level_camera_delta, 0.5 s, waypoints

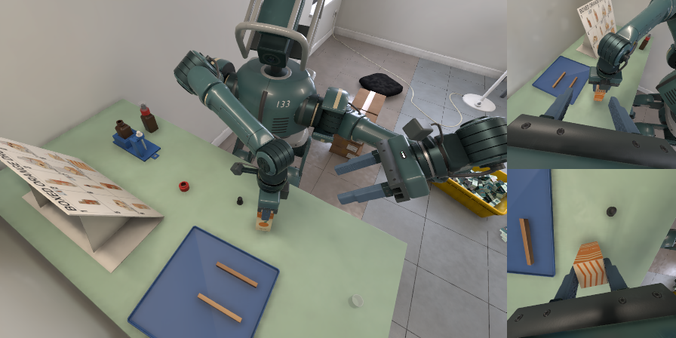R 61 568 314, 0 100 -1, 12 1 99, 44. L 189 362 258, -78 62 6, 18 13 98, 66. Base. Camera 672, 4 78 62, 100 -5 0

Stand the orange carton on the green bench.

R500509500500500500497 L500500500 B500500500
